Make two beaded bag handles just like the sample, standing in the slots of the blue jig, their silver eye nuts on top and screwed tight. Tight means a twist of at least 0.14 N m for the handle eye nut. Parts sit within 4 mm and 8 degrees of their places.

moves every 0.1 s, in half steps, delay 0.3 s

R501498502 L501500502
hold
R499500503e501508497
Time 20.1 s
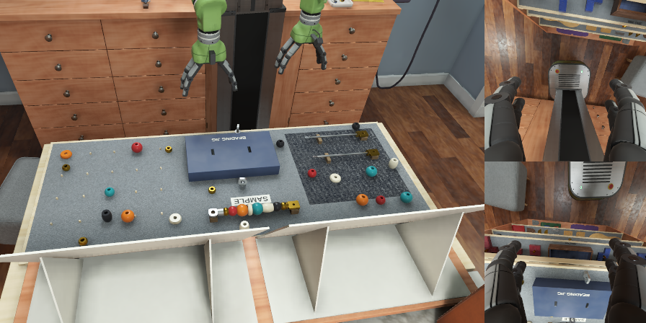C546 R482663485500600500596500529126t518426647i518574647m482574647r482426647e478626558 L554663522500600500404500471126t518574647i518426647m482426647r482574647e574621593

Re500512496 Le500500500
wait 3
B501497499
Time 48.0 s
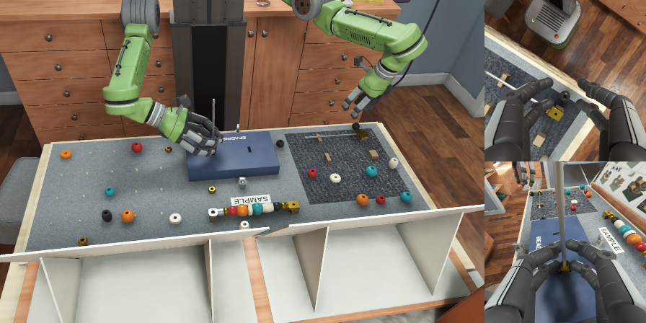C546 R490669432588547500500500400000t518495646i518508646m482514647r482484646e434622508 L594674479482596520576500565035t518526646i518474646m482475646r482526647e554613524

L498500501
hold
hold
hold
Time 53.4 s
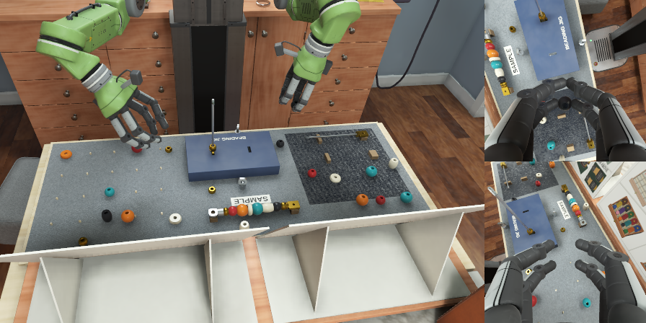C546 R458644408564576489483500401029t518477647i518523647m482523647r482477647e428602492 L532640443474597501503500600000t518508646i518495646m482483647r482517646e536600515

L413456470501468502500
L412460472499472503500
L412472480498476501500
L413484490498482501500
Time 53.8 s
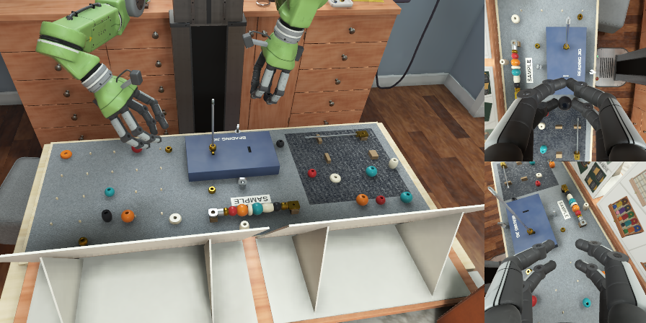C546 R458644409564576489483500401029t518477647i518523647m482523647r482477647e428602492 L513630435475597495479499598000t518508646i518495646m482483647r482517646e530594511

L419496501498490501500
L431506508498496501500
L455508510
L482504506
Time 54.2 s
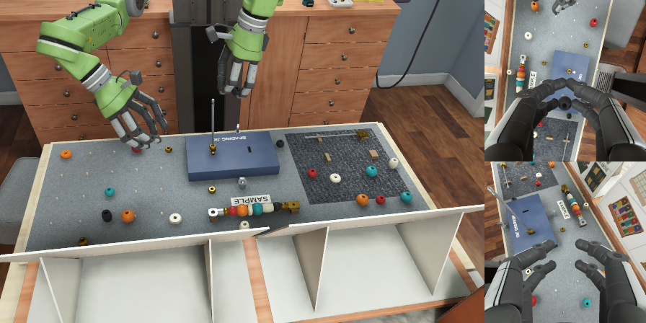C546 R458644408564576489483500401029t518477647i518523647m482523647r482477647e428602492 L494626431476597492466500594000t518508646i518495646m482483647r482517646e523592509

hold
L504500502
hold
hold
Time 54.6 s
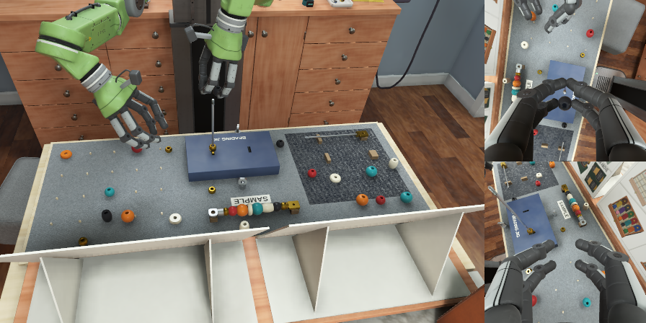C546 R457644409564576489483500401029t518477647i518523647m482523647r482477647e428602492 L488628432476597491465500594000t518508646i518495646m482483647r482517646e520592509

hold
L502498503
L505498504
L505498504
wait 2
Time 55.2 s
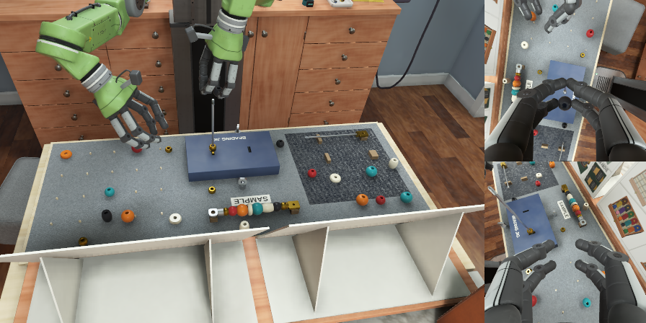C546 R458644409564576489483500401029t518477647i518523647m482523647r482477647e428602492 L488628432475596491465500594000t518508646i518495646m482483647r482517646e521593509

Re501488497 L489504497
L478512494t500498498
L484516496
L494522501
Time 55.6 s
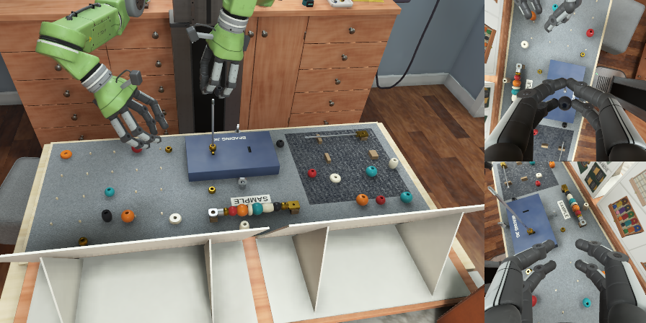C546 R458644408564576489483500401029t518477647i518523647m482523647r482477647e428602492 L488628432475596491465500594000t518508646i518495646m482483647r482517646e520592509

L502530503498500501500t500498499
L503542505497500506500
L505534504492500518500
L507520505489500529500
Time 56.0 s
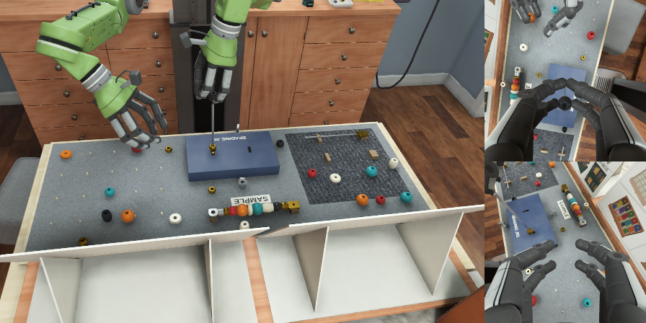C546 R457644408564576489483500401029t518477647i518523647m482523647r482477647e428601492 L485632431475597491465500594000t518508646i518495646m482483647r482517646e519595509

L510512506488500535500
L510510506488500535500
L510512506486500536500
L509514504486500536500
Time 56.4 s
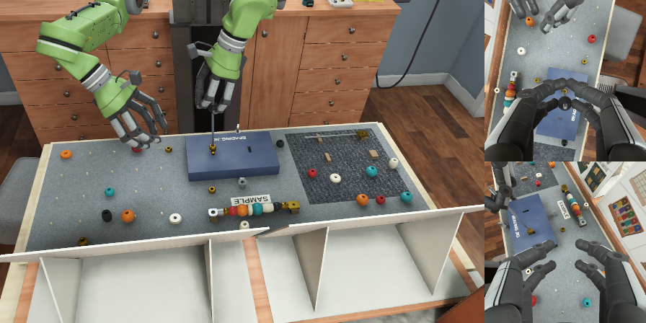C546 R458644408564576489483500401029t518477647i518523647m482523647r482477647e428601492 L485638431461591486465500594000t518508646i518495646m482483647r482517646e524603515

L507514505488500535500
L507518505488500535500
L507530505487500533500
L507548505489500529500
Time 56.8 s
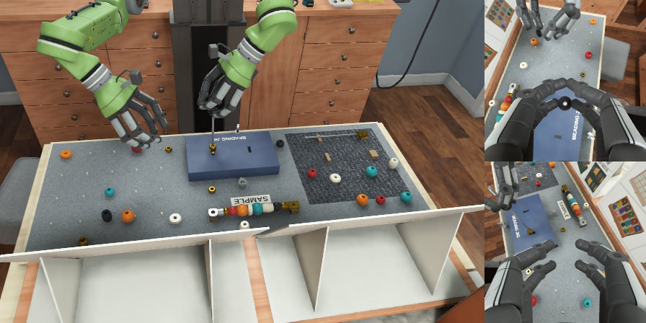C546 R458644409564576489483500401029t518477647i518523647m482523647r482477647e428601492 L487641432439576478466500594000t518508646i518495646m482483646r482517646e529610522

L506570503493500520500
L504586502
L502584503
L500568504
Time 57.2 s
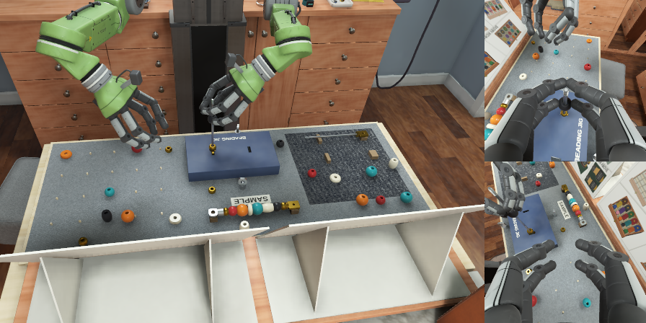C546 R458644409564576489483500401029t518477647i518523647m482523647r482477647e428601492 L487648432424559473466500594000t518508646i518495646m482483646r482517646e532618526

L499538503
hold
hold
hold
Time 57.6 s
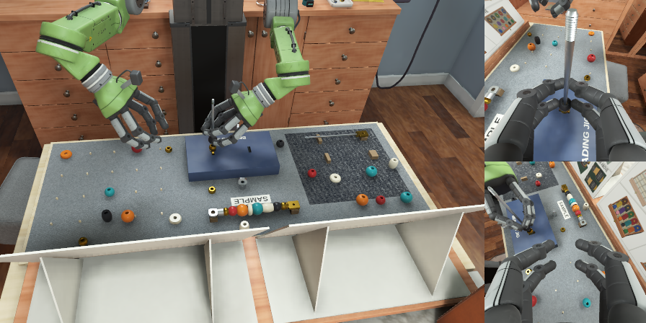C546 R458644408564576489483500401029t518477647i518523647m482523647r482477647e428601492 L488665432423557472466499594000t518508646i518495646m482483646r482517646e532622526

hold
hold
hold
hold
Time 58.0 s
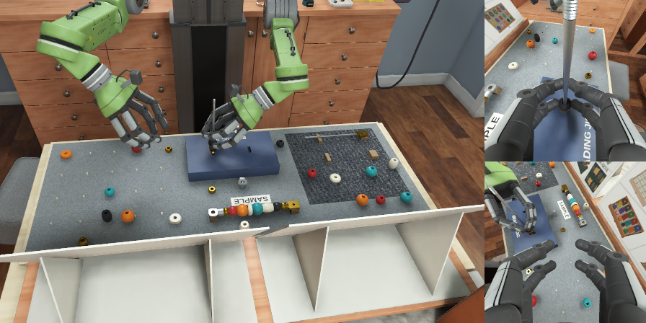C546 R458644409564576489483500401029t518477647i518523647m482523647r482477647e428601492 L488665432423558472466500594000t518508646i518495646m482484646r482517646e532622527

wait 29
Lt500501500i500500499m500502499r500498499
Lt500510501i500489501m500497500r500503500
Lt500517501i500480501m500492500r500508501
Lt500517501i500479501m500492501r500509501
Lt500510500i500486500m500493500
Li500494500m500497500r500503500
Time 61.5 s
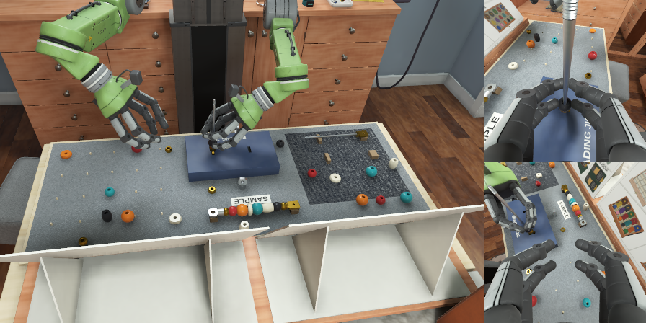C546 R458644409564576489483500401029t518477647i518523647m482523647r482477647e428601492 L488665432423558472466500594007t518514646i518490646m482482646r482518646e532622527

hold
hold
Lt500499500
Li500501500
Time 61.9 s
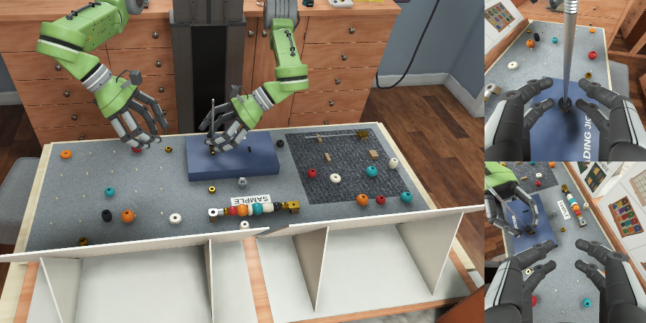C546 R458644408564576489483500401029t518477647i518523647m482523647r482477647e428601492 L488665432423558472466500594037t518527647i518474647m482475647r482525647e532622527

hold
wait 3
L517496509
L538494517
L554492517500496500500
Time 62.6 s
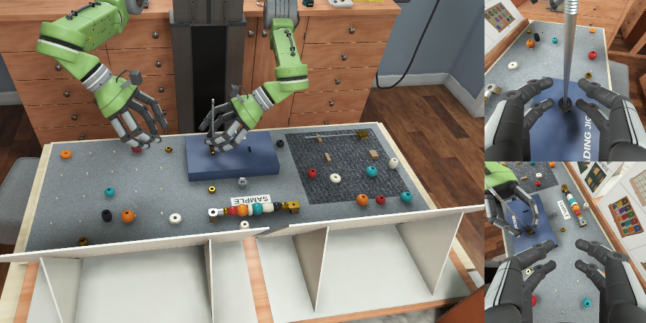C546 R458644408564576489483500401029t518477647i518523647m482523647r482477647e428601492 L488665432423558472466500594036t518526647i518474647m482475647r482525647e532622527

L559488510500492500500
L547492489501484497500
L526494462502474496500
L513496444502466496500
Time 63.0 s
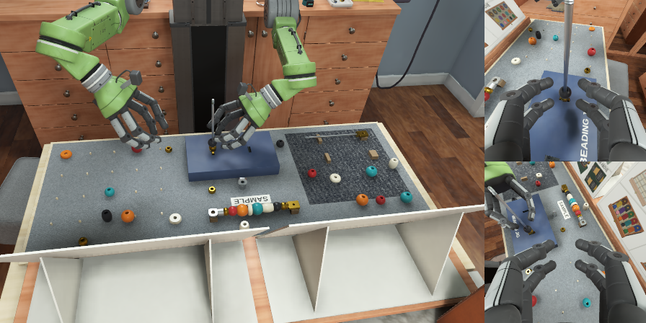C546 R458644408564576489483500401029t518477647i518523647m482523647r482477647e428601492 L496664434424558470464500593036t518526647i518474647m482475647r482525647e534622530

L509496439501464495500
L506494439501462495500
L507494440501462495500
L510494441502462496500
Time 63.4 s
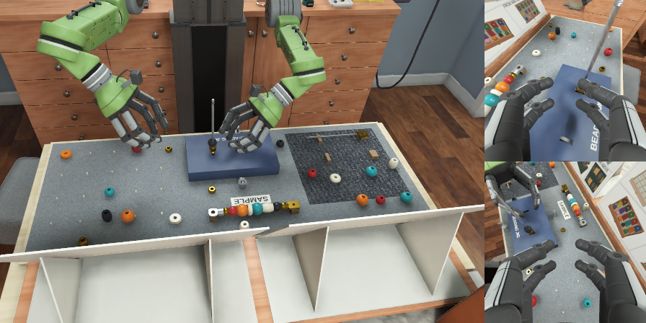C546 R458644409564576489483500401029t518477647i518523647m482523647r482477647e428601492 L502663425432560457446499584036t518526647i518474647m482475647r482525647e534622528

L510494441502462496500
L509496439502462496500
L509496439502462496500
L509496439504462495500
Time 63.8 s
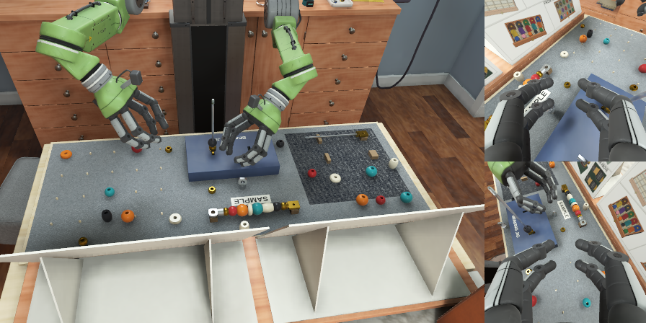C546 R458644409564576489483500401029t518477647i518523647m482523647r482477647e428601492 L504662412447563443426499567035t518526647i518474647m482475647r482525647e532621524

L509496439504464495500
L509494439502464496500
L509494439503462498500
L510496441503462498500
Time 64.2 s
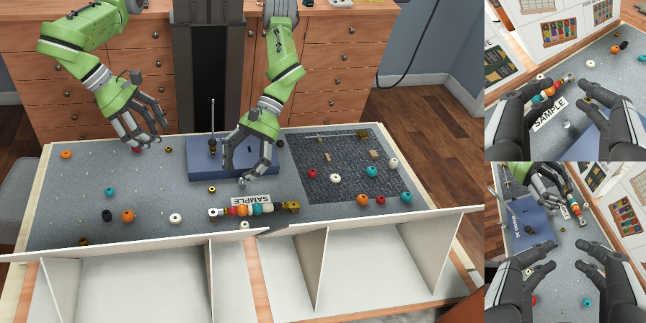C546 R458644408564576489483500401029t518477647i518523647m482523647r482477647e428601492 L507662398466566433411499545035t518526647i518474647m482475647r482525647e529618516

L510498441505462497500
L509510444505464497500
L507522445503466498500
L505538465502478499500
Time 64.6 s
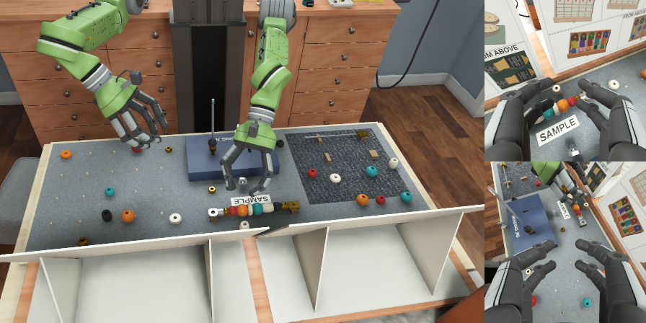C546 R458644408564576489483500401029t518477647i518523647m482523647r482477647e428601492 L509662384485569429402499520035t518526647i518474647m482475647r482525647e526612504

L502548487500490500500
L501542502
hold
hold
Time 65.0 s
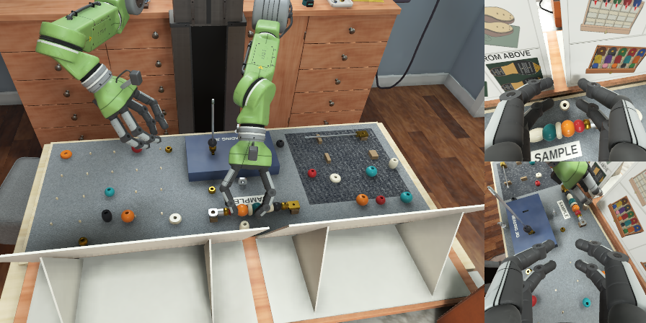C546 R458644408564576489483500401029t518477647i518523647m482523647r482477647e428601492 L511668374499571430400500501035t518526647i518474647m482475647r482525647e522610494

hold
L502514503t500499500i500501500m500501500r500499500
L502530503t500495500i500505500m500505500r500495500
L500536504
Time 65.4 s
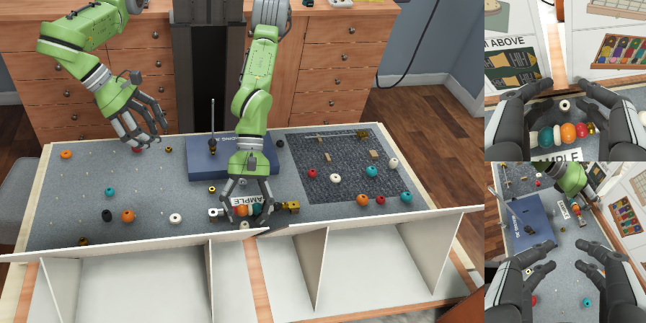C546 R458644409564576489483500401029t518477647i518523647m482523647r482477647e428601492 L511672375500571429400500500035t518526647i518474647m482475647r482525647e522610494

L499532503t500495500i500505500m500505500r500495500
L500520504t500495500i500505500m500505500r500495500
L502506503t500495500i500505500m500505500r500495500
Lt500495500i500505500m500505500r500495500
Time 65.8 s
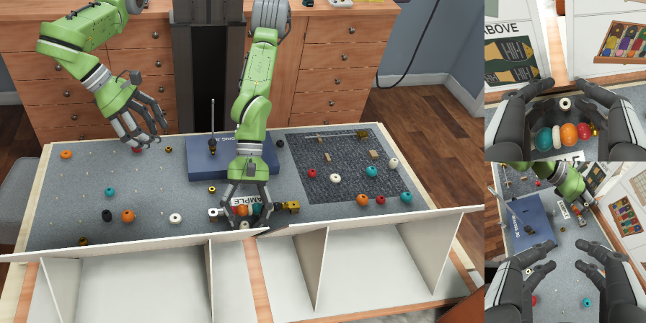C546 R458644408564576489483500401029t518477647i518523647m482523647r482477647e428601492 L511678375500571430400500500027t518521646i518478647m482479647r482521647e522612492

L502498503t500495500i500505500m500505500r500498500
Lt500495500i500505500m500500499r500500499
Lt500495500i500505500m500500499r500500499
Lt500495500i500506500
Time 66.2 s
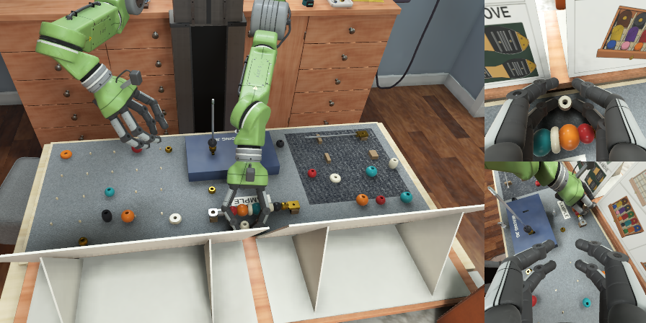C546 R458644409564576489483500401029t518477647i518523647m482523647r482477647e428601492 L511680375500571429400500500016t518515646i518484647m482483647r482518647e522612492

Lt500495500i500506500
Lt500495500i500506500r500500501
Lt500499500i500502499r500499500
Lt500498498i500505497m500506498r500494498
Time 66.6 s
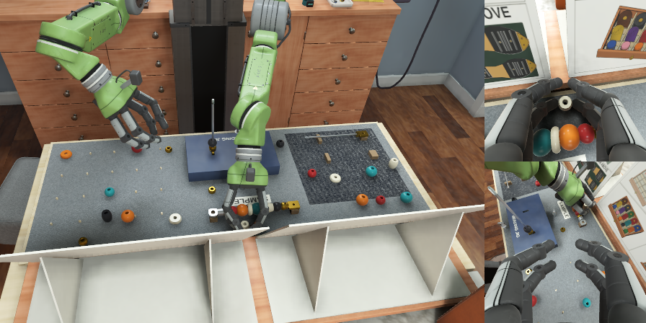C546 R458644408564576489483500401029t518477647i518523647m482523647r482477647e428601492 L511680375500571429400500500003t518509646i518490647m482482646r482518646e522612492

Lt500495497i500510495m500511497r500489496
Lt500492496i500512494m500513495r500487495
Lt500499500i500503499m500504499r500496499
hold
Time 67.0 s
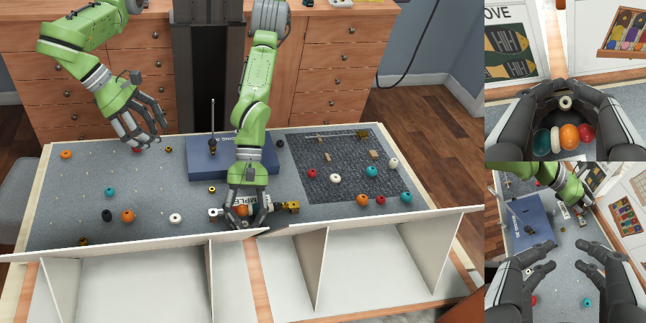C546 R458644408564576489483500401029t518477647i518523647m482523647r482477647e428601492 L511680375500571429400500500000t518507646i518493646m482483646r482517646e522612492

Lt500499499
Lt500498499
hold
L500488504
L500462504
L499440510498506501500e506502518
